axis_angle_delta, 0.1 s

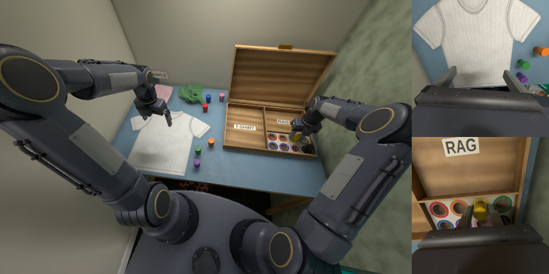R 580 -289 49, 0 0 -100, 15 -99 0, 37. L 389 353 174, 0 0 -100, 0 -100 0, 110. Base. Head 17 57. Camera 40 21 706, 52 16 -84, 29 -96 0

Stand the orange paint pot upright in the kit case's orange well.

right position: 0.0 0.0 0.4; rotation: 0.08 -0.99 -0.08 0.1; gripper: 4.6
left position: 0.0 0.0 0.0; rotation: 0.21 -0.98 -0.03 0.1
